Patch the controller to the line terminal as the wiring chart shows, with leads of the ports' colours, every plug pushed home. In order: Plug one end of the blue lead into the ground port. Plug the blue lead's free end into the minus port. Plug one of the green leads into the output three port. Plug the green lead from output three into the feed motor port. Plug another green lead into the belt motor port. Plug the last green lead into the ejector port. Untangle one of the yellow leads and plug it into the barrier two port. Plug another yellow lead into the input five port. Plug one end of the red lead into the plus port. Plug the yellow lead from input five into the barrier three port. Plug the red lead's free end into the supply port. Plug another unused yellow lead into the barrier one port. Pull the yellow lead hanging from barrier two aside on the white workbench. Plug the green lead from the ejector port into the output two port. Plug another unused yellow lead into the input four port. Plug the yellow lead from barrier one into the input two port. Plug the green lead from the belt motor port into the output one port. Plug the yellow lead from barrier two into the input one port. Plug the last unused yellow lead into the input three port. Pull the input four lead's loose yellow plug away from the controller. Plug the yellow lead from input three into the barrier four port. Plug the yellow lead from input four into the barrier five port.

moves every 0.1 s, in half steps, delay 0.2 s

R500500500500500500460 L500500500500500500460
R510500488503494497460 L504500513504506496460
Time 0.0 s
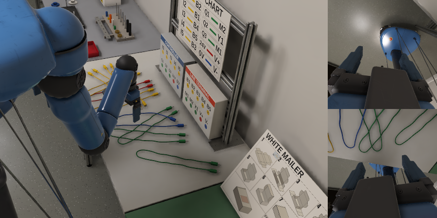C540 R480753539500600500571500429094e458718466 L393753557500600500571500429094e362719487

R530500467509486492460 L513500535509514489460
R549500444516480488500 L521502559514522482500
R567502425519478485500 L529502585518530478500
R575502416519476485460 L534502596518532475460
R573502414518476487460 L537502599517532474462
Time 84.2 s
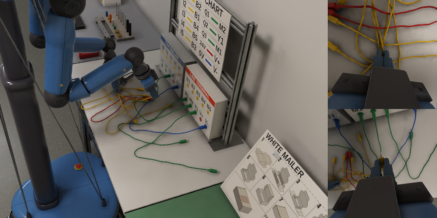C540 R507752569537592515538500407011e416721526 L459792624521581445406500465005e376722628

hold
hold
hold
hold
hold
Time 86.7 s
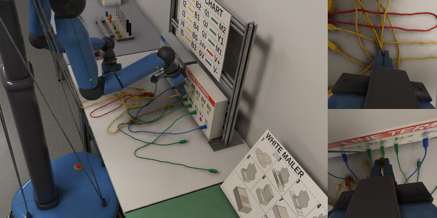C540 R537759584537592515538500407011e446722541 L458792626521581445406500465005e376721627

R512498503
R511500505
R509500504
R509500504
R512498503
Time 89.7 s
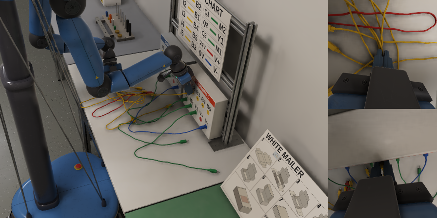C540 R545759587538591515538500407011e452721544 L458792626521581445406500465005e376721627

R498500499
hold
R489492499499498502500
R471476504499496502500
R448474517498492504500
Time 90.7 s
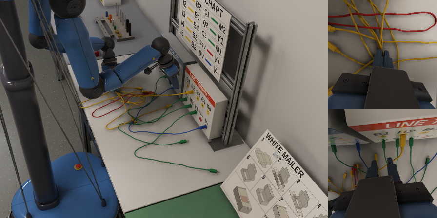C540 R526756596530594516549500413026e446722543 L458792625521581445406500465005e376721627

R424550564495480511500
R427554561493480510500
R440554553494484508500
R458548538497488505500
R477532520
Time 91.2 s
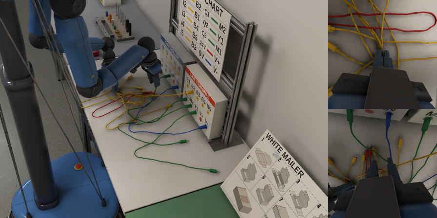C540 R505770614518597514564499423026e443723544 L458792626521581445406500465005e376721627

R492512507501498503500
hold
R500500500500500500500
hold
hold
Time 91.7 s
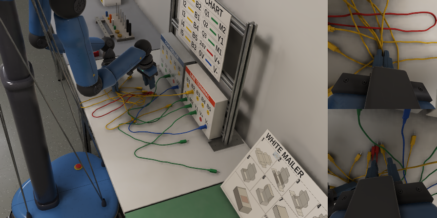C540 R500775618515598514567500426026e443722546 L458792625521581445406500465005e376721627

R498518495504496497496
R499538493504492495500
R500544496
R504538502
R514532513501500498500
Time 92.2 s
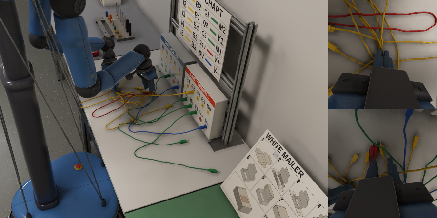C540 R500781617517597516570500429026e441723544 L458792626521581445406500465005e376721627

R521526521
R521522521
R518518517
R514510513
R507506508
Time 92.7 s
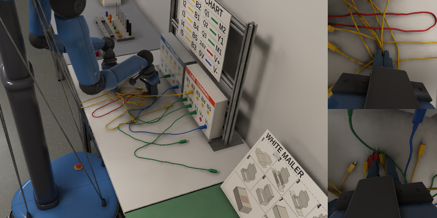C540 R505789621518597517570500429022e445722548 L458792626521581445406500465005e376721627

hold
hold
R500500500500500500478
hold
hold
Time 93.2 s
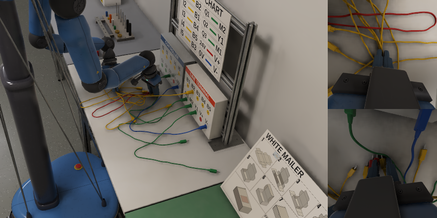C540 R506791622518597517570500429022e447721551 L458792626521581445406500465005e376721627

hold
hold
hold
hold
R489494490
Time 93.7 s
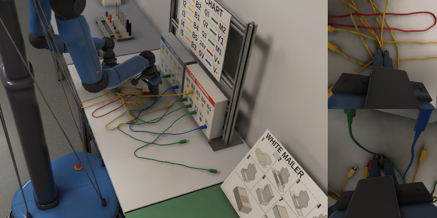C540 R506791622518597517570500429015e447721551 L458792626521581445406500465005e376721627

R477488478
R471482473
R472476474
R485462484
R499448493504504497500
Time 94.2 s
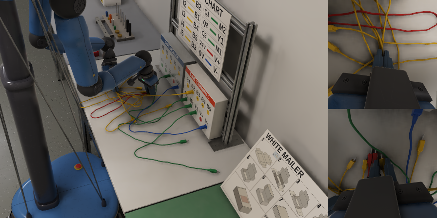C540 R501787618518597517570500429015e443722546 L458792626521581445406500465005e376721627

R515426501512512488500
R528410502520522476500
R538414500523528469500
R548428501526532464500
R562446505523532460500
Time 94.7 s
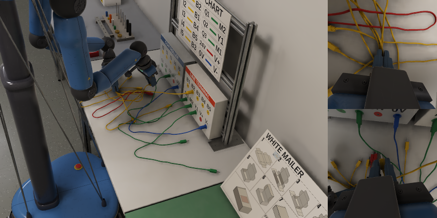C540 R505769617532591525561500421015e438723540 L458792626521581445406500465005e376721627

R571462509520530461500
R565482513515520474500
R550498515507510486500
R529502509
R510500502501502498500
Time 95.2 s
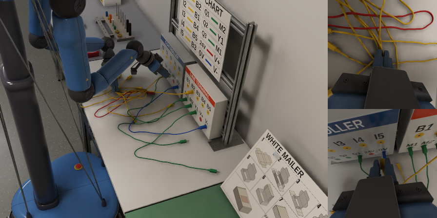C540 R521758619564572528539500408015e436723538 L458792626521581445406500465005e376721627

hold
hold
hold
hold
hold
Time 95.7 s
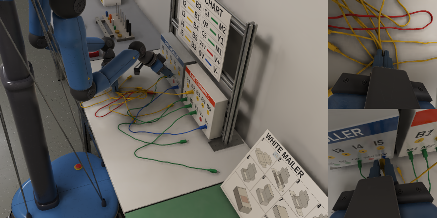C540 R524758619565571527538500407015e438723540 L458792625521581445406500465005e376721627

hold
hold
hold
hold
hold
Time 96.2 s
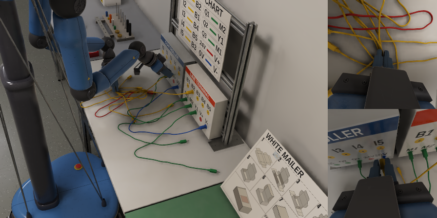C540 R524758619565571527538500408015e438723540 L458792626521581445406500465005e376721627

hold
hold
hold
hold
hold
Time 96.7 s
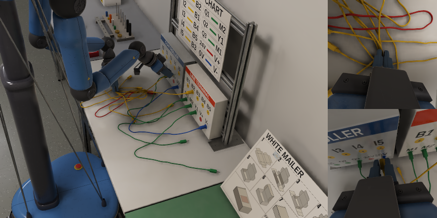C540 R524758619565571527538500408015e438723540 L458792626521581445406500465005e376721627

hold
hold
hold
hold
hold
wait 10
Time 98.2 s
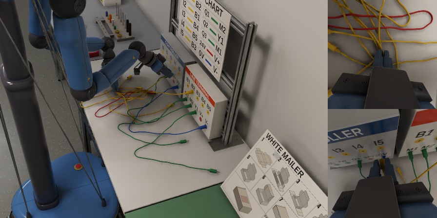C540 R524758619565571527538500408015e438723540 L458792626521581445406500465005e376721627

hold
R504496502499500502500
R507494503
R509496504499500502500
R511500505
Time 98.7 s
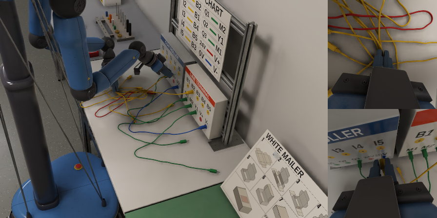C540 R524758619565571527538500408015e438723540 L458792626521581445406500465005e376721627

R511500505
R509498504
R510498502
R512498503
R511500505
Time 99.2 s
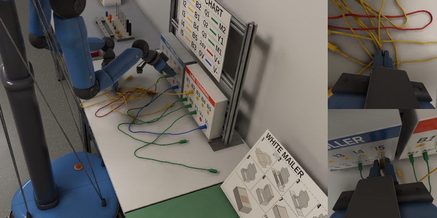C540 R527758621564572527538500408015e440723542 L458792626521581445406500465005e376721627

R509500504
R511498505
R514500507
R514500507
R514500507 L500500500
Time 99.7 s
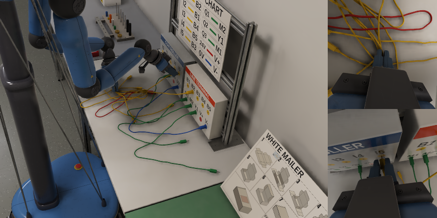C540 R529758621564572526538500408015e442723544 L458792625521581445406500465005e376721627

R516500508
R518500508
hold
hold
hold
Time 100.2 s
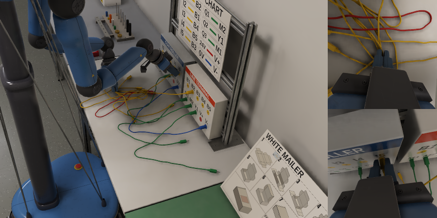C540 R531758622564573526538500408015e443722546 L458792625521581445406500465005e376721627

R504498502
R497498501
R496498500
hold
hold
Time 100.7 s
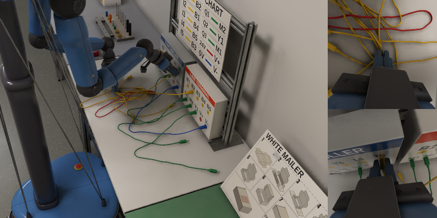C540 R531758622564572526538500407015e443722545 L458792625521581445406500465005e376721627

hold
hold
hold
hold
hold
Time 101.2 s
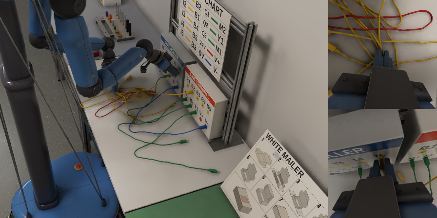C540 R531758622564572526538500407015e442723545 L458792625521581445406500465005e376721627

hold
hold
hold
R496498500500500500515
R496498500500500500511
hold
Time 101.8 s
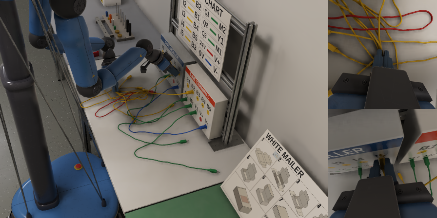C540 R531758622564572526538500407015e442723545 L458792625521581445406500465005e376721627

hold
R493492497499500502500
R481478493497500505500
R460470497493500514500
R430478507487500532500
